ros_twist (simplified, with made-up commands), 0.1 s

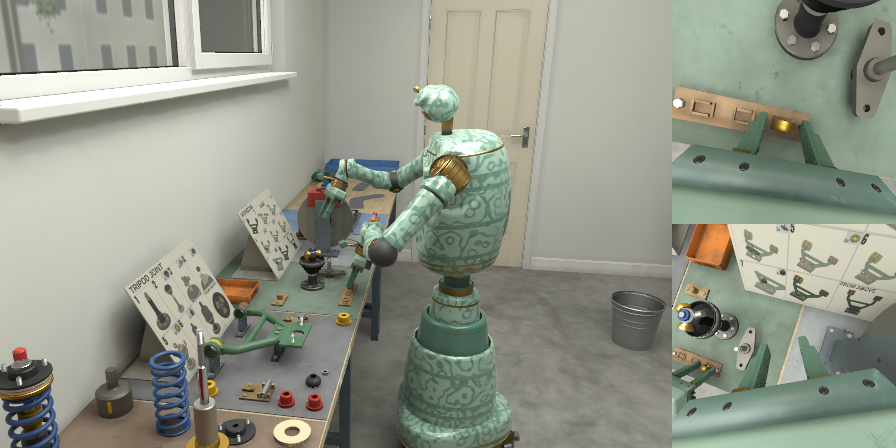R 528 -177 215, 43 23 -87, 47 -89 0, 40. L 389 67 30, 36 -2 -93, -3 -100 1, 46. Base. Camera 179 1991 838, 13 -95 -29, -99 -14 0

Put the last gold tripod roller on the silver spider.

right_twist: {linear: {x: 0.000, y: 0.000, z: 0.000}, angular: {x: 0.00, y: 0.00, z: 0.00}}
right_gripper: {position: 0.040}
left_twist: {linear: {x: 0.000, y: 0.000, z: 0.000}, angular: {x: 0.00, y: 0.00, z: 0.00}}
left_gripper: {position: 0.016}
cmd_vel: {linear: {x: 0.000, y: 0.000}, angular: {z: 0.00}}
